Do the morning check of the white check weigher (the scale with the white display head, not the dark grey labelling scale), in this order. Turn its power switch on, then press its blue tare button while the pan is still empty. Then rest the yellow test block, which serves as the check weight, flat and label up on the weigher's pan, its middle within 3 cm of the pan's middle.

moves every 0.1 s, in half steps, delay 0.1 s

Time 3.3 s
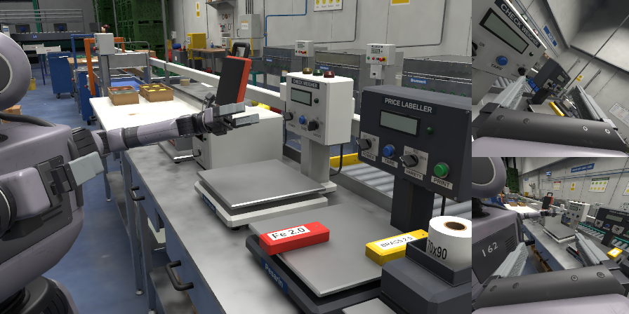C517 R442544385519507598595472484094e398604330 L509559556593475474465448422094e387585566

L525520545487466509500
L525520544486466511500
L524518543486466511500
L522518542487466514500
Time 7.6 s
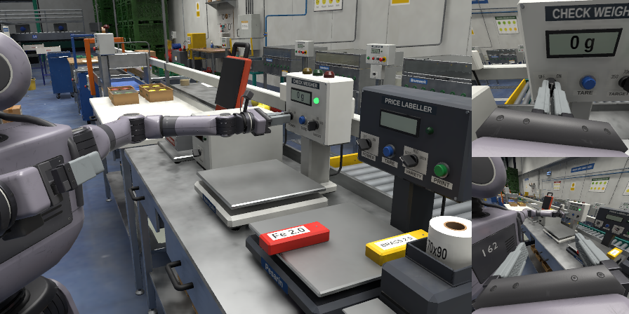C517 R442544386519507598595472484094e398604330 L539571591592500540537538415010e416571568

L503498495567498531500
L504500493546498520500
L504500493523498511500
hold
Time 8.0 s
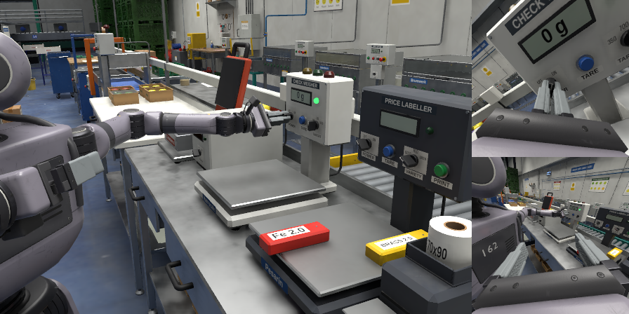C517 R442544386519507598595472484094e398604330 L538571591592500540529569434010e416569568

hold
hold
L502500496
L500500500504498502516
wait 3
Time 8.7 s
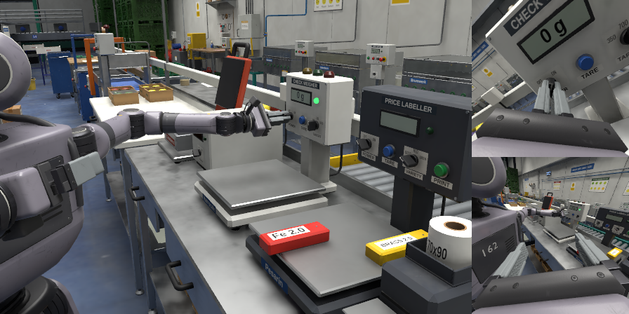C517 R442544385519507598595472484094e398604330 L538571591592500540529570434012e416568568

hold
hold
L496500500
L476500490
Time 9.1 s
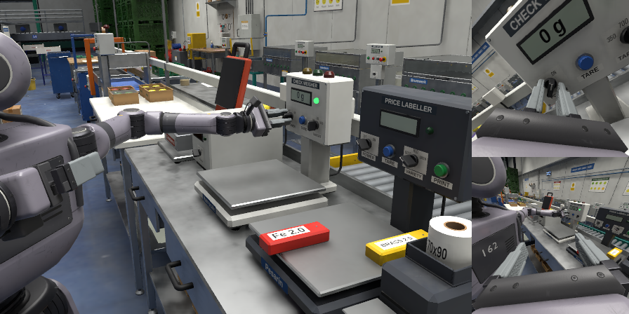C517 R442544385519507598595472484094e398604330 L538571591591500541529571435026e416568568

L457500479498500499474e454508507
L459500465489500495500e462512506
L477500456480500490500e481512502
L502500450472500489500
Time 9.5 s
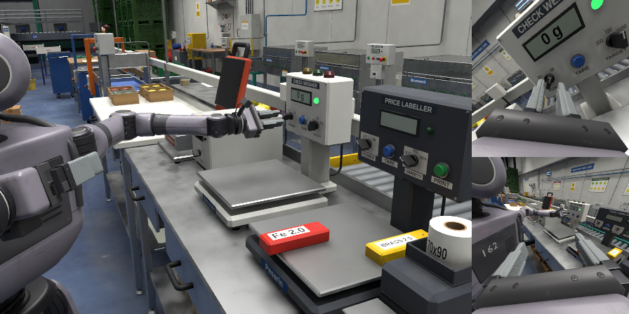C517 R442544385519507598595472484094e398604330 L531571585591500541530567432025e410570569

L517498451469500487500
L526498451468500484500
L530500452469500485500
L539500466472500489500
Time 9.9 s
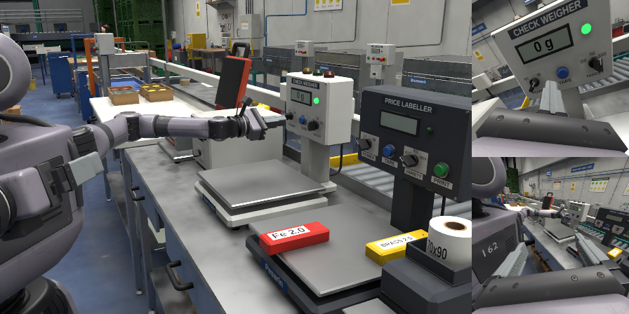C517 R442544385519507598595472484094e398604330 L535570575591500541536547419000e413571569

L546500483479500492500
L547500500489500495500
L538500509
L528500511
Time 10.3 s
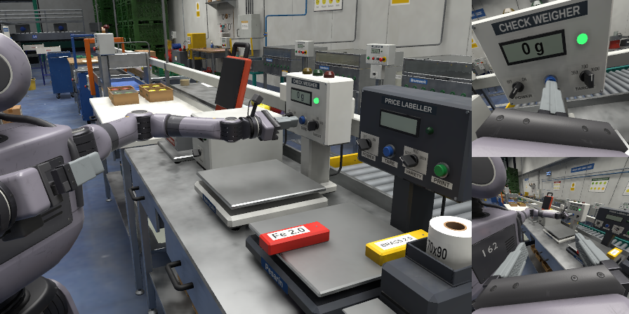C517 R442544385519507598595472484094e398604330 L544570573591500541539534414000e423570566

L520500510
L511500505
hold
L504500502500500500510
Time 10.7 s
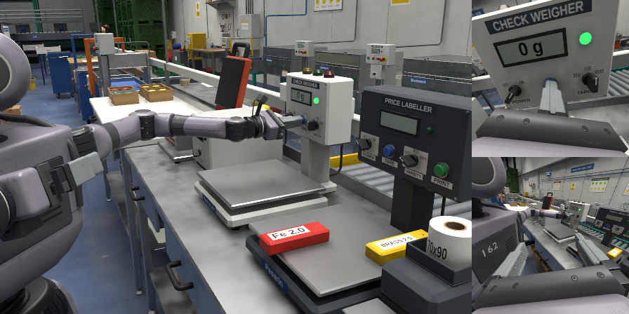C517 R442544385519507598595472484094e398604330 L547570574591500541538534414000e426569565

L502500501500500500505
hold
hold
hold
hold
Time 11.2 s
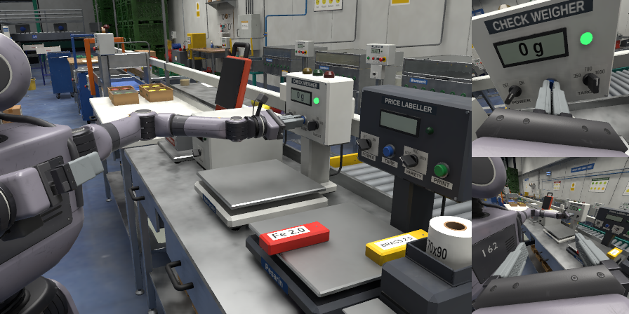C517 R442544385519507598595472484094e398604330 L547570574591500541538534414001e426569565

L478502485496500503500
L456504463493500505507
L447506434490502506500
L456510412488502507510
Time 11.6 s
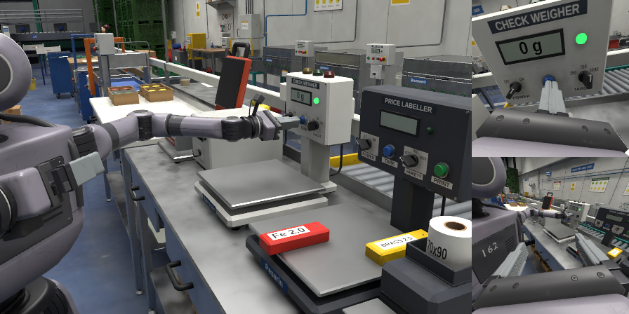C517 R442544385519507598595472484094e398604330 L543571570591502541538533413000e423569566

L484516396488502507500
L510522389489502508507
L525522385489502508500
L526522388489502508507
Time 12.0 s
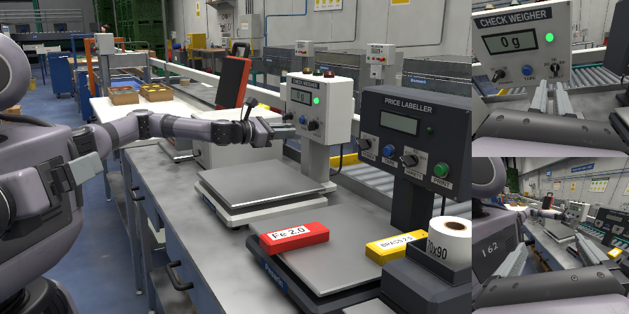C517 R442544385519507598595472484094e398604330 L538573550592510539535528410017e426569565

L526522388489502508500
L527522391490502506507
L528520389488502505500e575488446
L526520388488502507506e575484438
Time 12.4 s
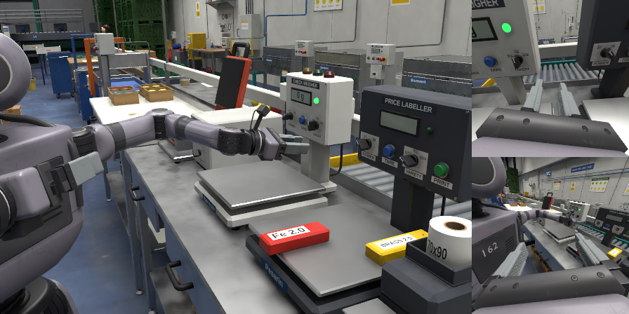C517 R442544385519507598595472484094e398604330 L545578524591519536532522408031e446566554

L525520390489502508500
L525522390490502506507
L525522390490502506500
L526520388489504508507
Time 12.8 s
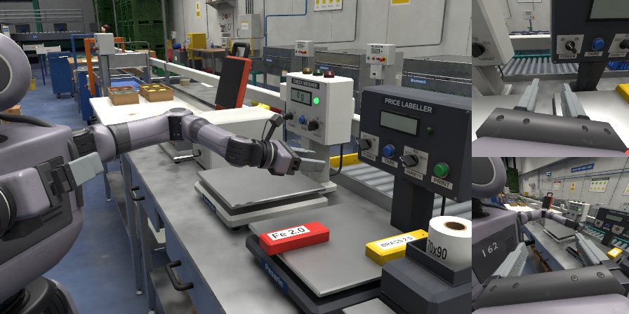C517 R442544385519507598595472484094e398604330 L550583501591526533530516406044e461565540

L526520388489504508500
L525520390490502506507
L525522390490502506500e539498406
L525520390488502505507
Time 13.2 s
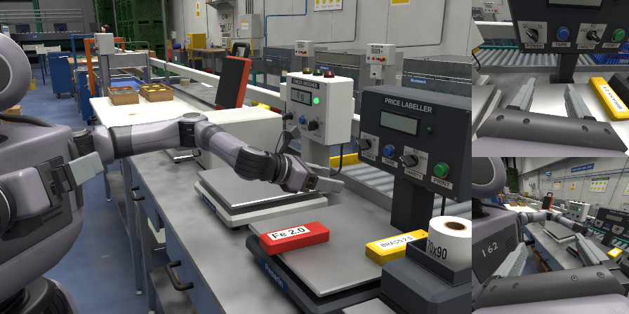C517 R442544385519507598595472484094e398604330 L555586481590532530528512405058e469565526

L525518390488502505500
L522520391489502508506
L522522391489504508500
L523518398490504506503
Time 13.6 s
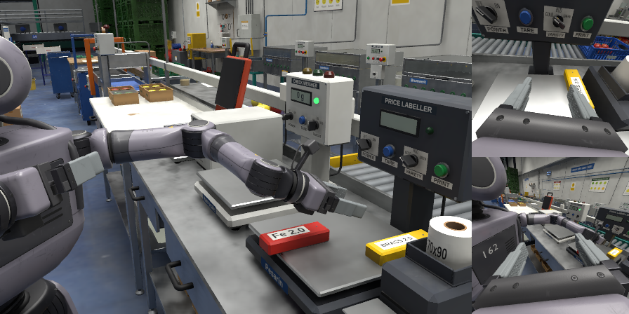C517 R442544385519507598595472484094e399604329 L561591458588539526526505404071e475566505

L518516418493502505500
L513512442494502504500
L508506470
hold
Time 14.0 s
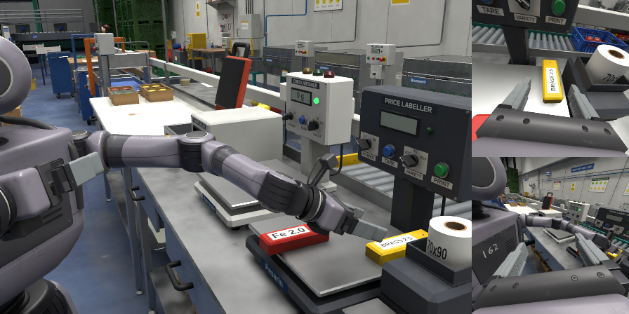C517 R442544385519507598595472484094e399604329 L565594440587544522525501403074e475568486

L500500500
hold
L502504501
L514520503500498500500
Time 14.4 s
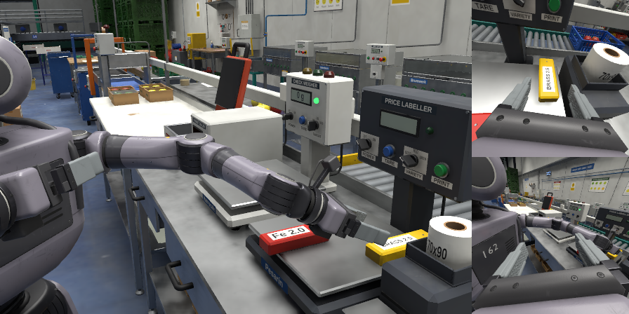C517 R442544385519507598595472484094e399604329 L565594438587544522524500403074e475569485

L527540504500496500500
L530548503
L527544504500498500500
L522538504
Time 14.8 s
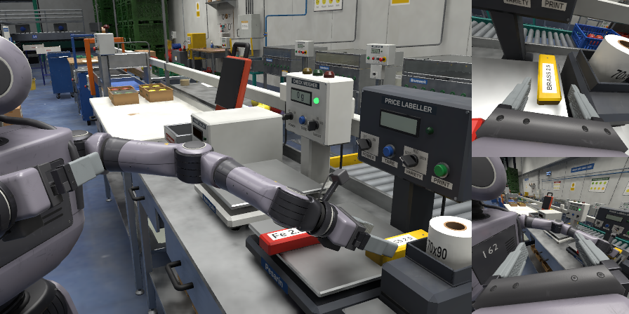C517 R442544385519507598595472484094e399604329 L570602439587544523526500403074e474572480

L518532504
L510520503
hold
hold
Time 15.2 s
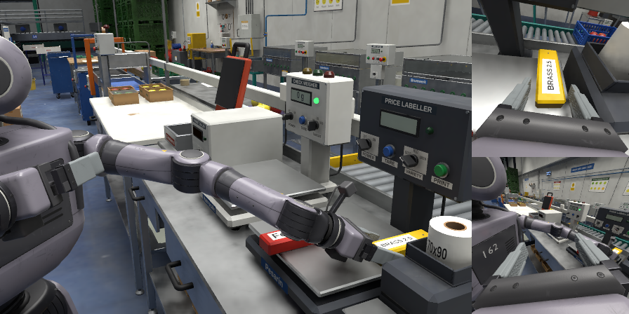C517 R442544385519507598595472484094e399604329 L573607440586544524527500404074e472576475

L500500500500500500466
hold
hold
hold
hold
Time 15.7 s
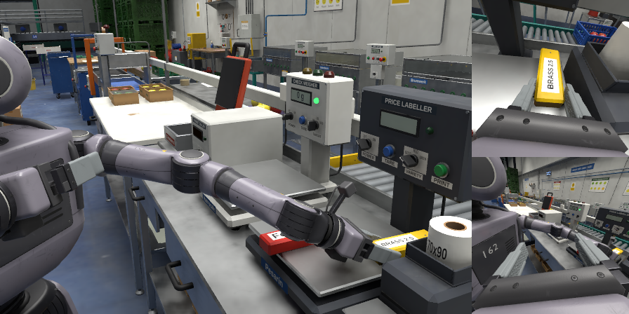C517 R442544385519507598595472484094e399604329 L573607440586544524527500404054e472576475

hold
L501496498
L498472499
L497446501
L493436510
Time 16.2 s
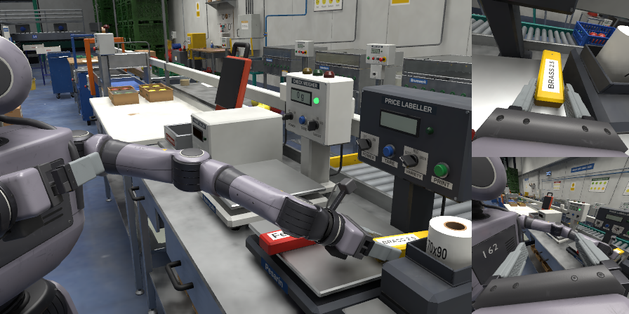C517 R442545385519507598595472484094e399604329 L573604440586545524526500404054e473575475

L489448514501500498500
L490470511
hold
hold
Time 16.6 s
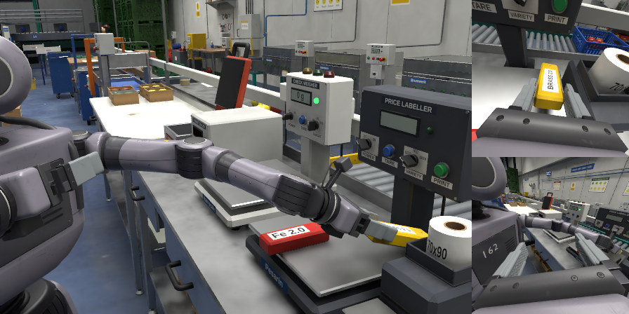C517 R442544385519507598595472484094e399604329 L571595442587544524526500404054e474570482

hold
L482508491
L466518483
L455526478
L454528480
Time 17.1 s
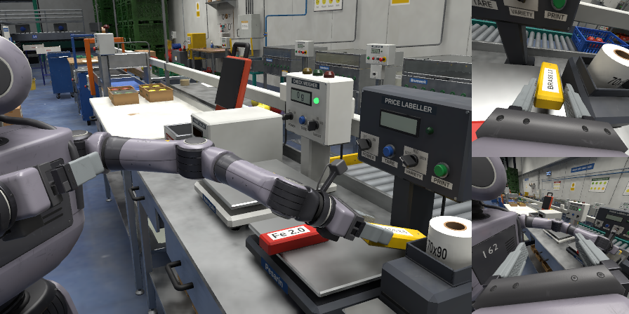C517 R442544385519507598595472484094e399604329 L568597440587544524526500404054e475571483

L452528479
L454526480e501506503
L459524480e500504500
L466522483e499504502
